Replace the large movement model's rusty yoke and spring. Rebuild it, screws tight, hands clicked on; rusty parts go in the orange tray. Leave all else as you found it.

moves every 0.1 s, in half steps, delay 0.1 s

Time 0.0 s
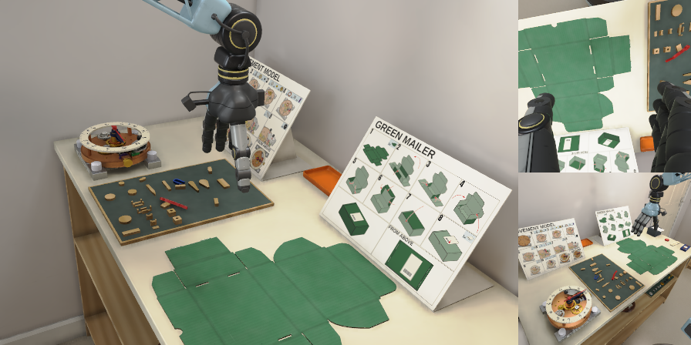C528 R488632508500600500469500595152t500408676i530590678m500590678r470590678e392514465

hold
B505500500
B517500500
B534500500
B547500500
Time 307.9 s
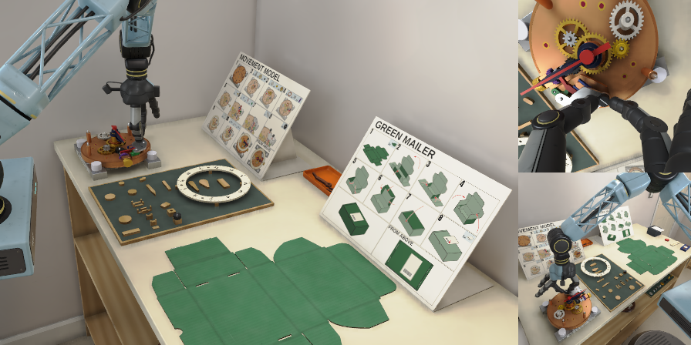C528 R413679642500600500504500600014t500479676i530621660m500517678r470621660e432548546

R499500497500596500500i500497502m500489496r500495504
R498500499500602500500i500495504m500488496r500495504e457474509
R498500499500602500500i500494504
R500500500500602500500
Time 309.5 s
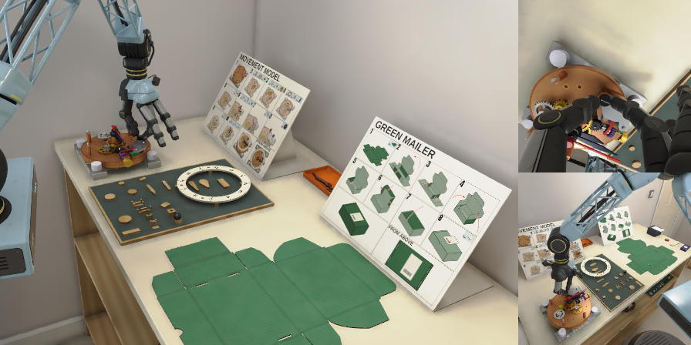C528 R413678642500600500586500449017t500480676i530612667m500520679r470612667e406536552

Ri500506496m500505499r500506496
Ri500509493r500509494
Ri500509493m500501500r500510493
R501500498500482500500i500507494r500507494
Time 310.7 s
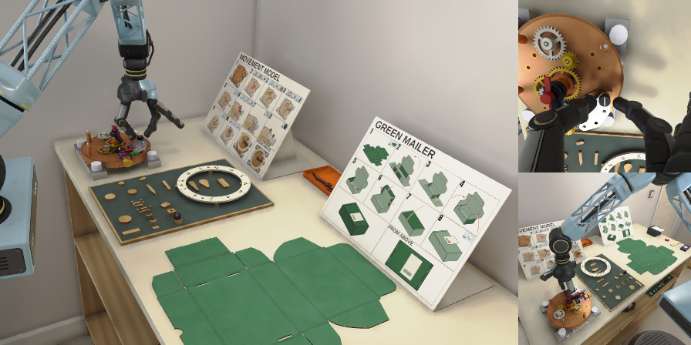C528 R413678642500600500574500567024t500476676i530624657m500523678r470624657e422542548

R503500499499400502500
R502500501500412500500t500501500m500498499
R500502500500448500500t500504499i500498502m500493498r500498502
R498502499500482500500t500501500i500501500m500498500r500500501
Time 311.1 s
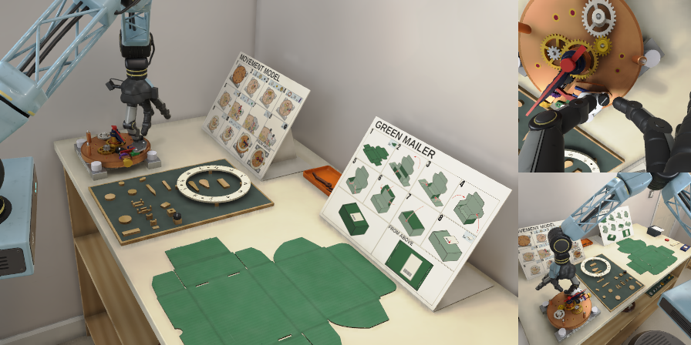C528 R413678642500600500525500597022t500476676i530624657m500521678r470625657e429546546

hold
Rr500501499
Rt500500501m500499500
Rt500504500m500496500r500501499
Rt500505500m500495500
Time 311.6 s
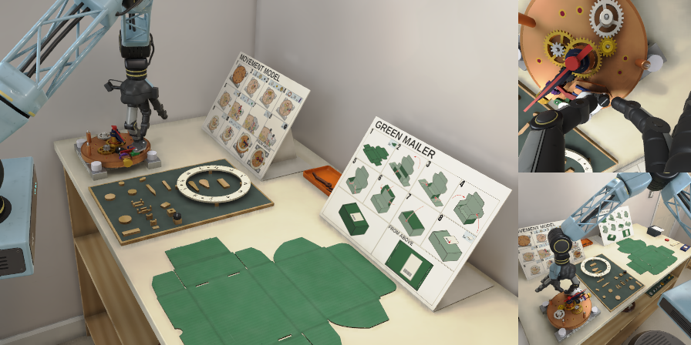C528 R413678642500600500525500597020t500477676i530624657m500520678r470623659e429546546

Rt500506500m500495500
Rt500502499m500497499
Rt500509496i500498502m500486494r500499501
Rt500515493i500494505m500476489r500495504
Rt500519492i500490508m500472486r500492507
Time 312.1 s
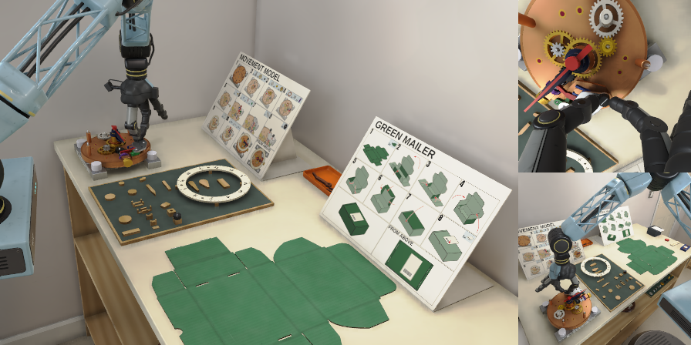C528 R413678642500600500525500597012t500481676i530622659m500516678r470621660e429546546

Rt500514494i500491507m500478490r500491507
R501500498500528500500t500511496i500492506m500483493r500492506e494496499
R500506496500566500500t500504499i500493505m500493498r500496503
R498506495500592500500t500502500i500495503m500492497
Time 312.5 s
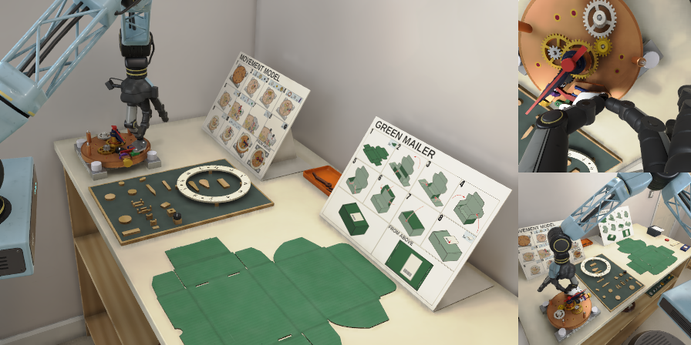C528 R413678642500600501544500590000t500488673i530612667m500510675r470612667e427545546

R498506495498600499500m500491496r500499500
R500506496497604501500t500503499i500498501m500489495e459480515
R500506496497606501500i500496502m500487495r500499501
R498506495500606500500t500504498m500486494r500495503
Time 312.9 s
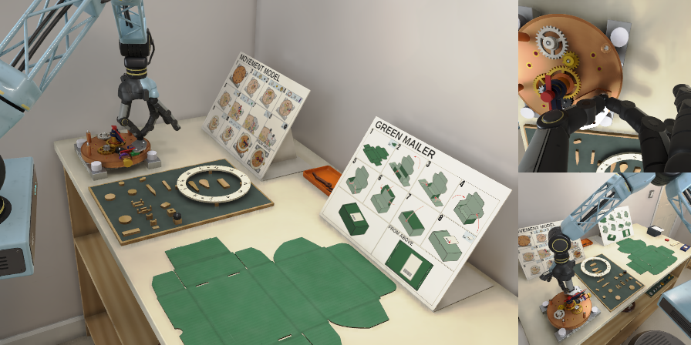C528 R413678642499600500592500540000t500489673i530608669m500511676r470611668e419540549

R495506496498606499500t500505498i500495503m500486494e452484514
R495506496498608499500m500484493r500499501
R495506496497608501500t500506497i500496502m500483492r500497501
R495506496500584500500t500504498i500499500m500486494r500499500
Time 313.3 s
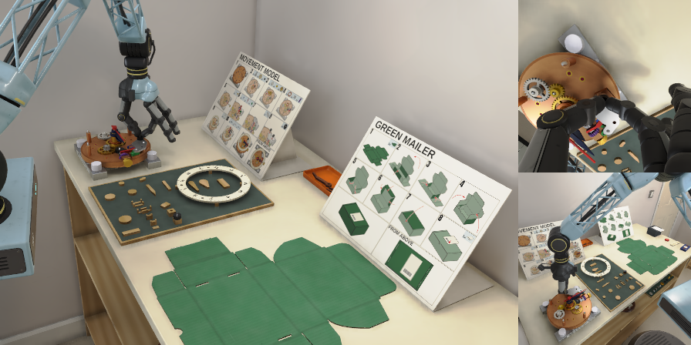C528 R414678642500600500595500468000t500489673i530603672m500511676r470608670e409537551

R494504499500546500500t500497500i500509494m500496498r500506496
Rt500489503i500519487m500507502r500516489
Rt500487503i500519487m500511502r500516489
Rt500486504i500515489m500513503r500511490
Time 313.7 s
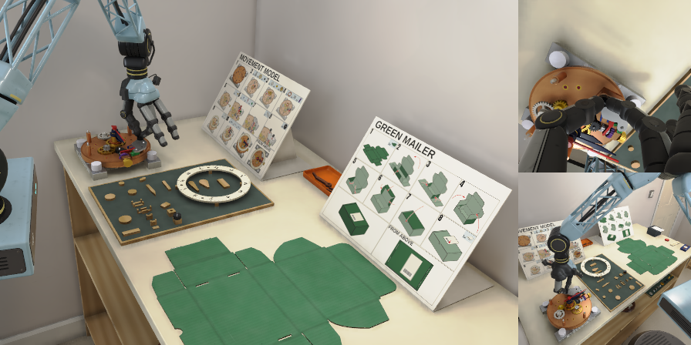C528 R413678642500600500586500449009t500482674i530617663m500514676r470618663e406536552

Rt500492502i500507494m500512503r500506494
R501502498t500497501m500509502
Rm500501500
Rm500498500
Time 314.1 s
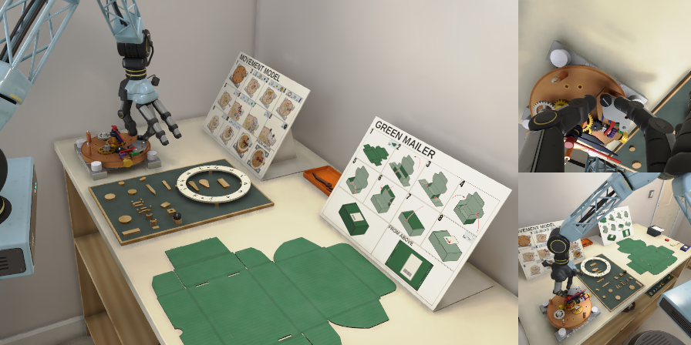C528 R412678642500600500586500449027t500475676i530624657m500526679r470624657e406536552

hold
R501498498
Rm500499500
hold
hold
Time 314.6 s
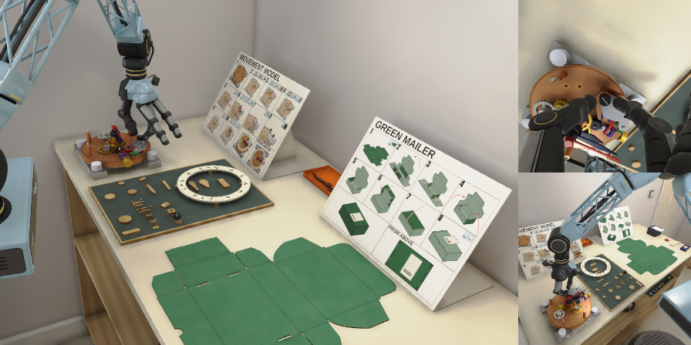C528 R413678641500600500586500449025t500475676i530624657m500523678r470624657e406536552

R500500500500458500500
R501500498500416500500e542512488
R503500499500396500500
R501500498500398500500
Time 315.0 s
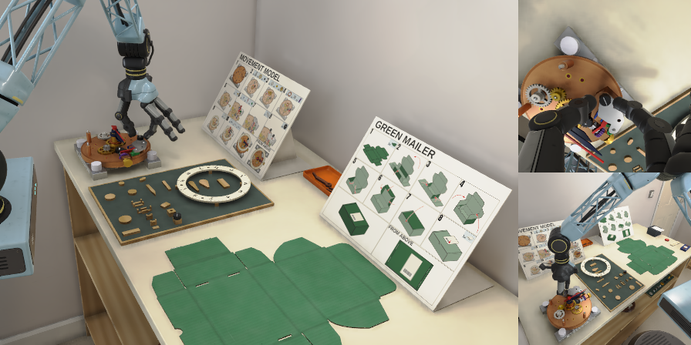C528 R413678641500600500600500493025t500475676i530624657m500523678r470624657e412537550

R498500499500420500500t500502500m500498500
R498502499500458500500
hold
R500500500
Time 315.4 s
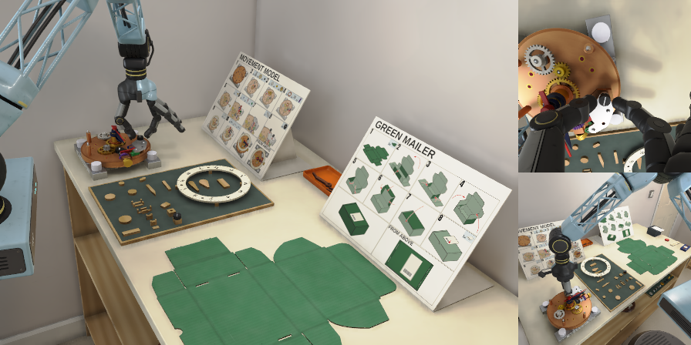C528 R413678641500600500596500529021t500477676i530624657m500521678r470624657e416539549

Rt500502500m500497500
Rt500506500m500494500
hold
Rt500506500m500494500
